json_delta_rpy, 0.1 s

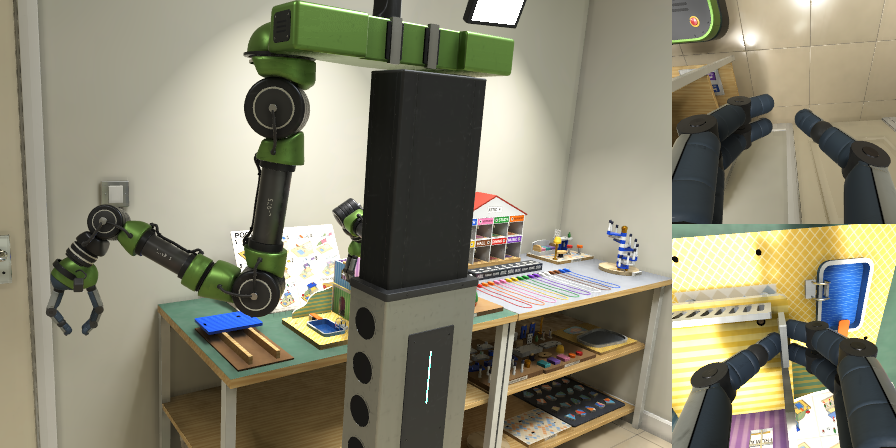R 455 -285 156, 0 8 -100, -1 100 8, 0, tips 0 -8 145, 12 8 146, -12 7 146. L 306 570 208, 0 0 -100, 17 99 0, 18, tips 0 18 146, 12 -17 147, -12 -17 147. Base. Camera -938 772 680, 81 -56 -19, -56 -83 5

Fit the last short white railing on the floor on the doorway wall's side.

{"right": {"position": {"x": -0.7, "y": 0.6, "z": -1.5}}}
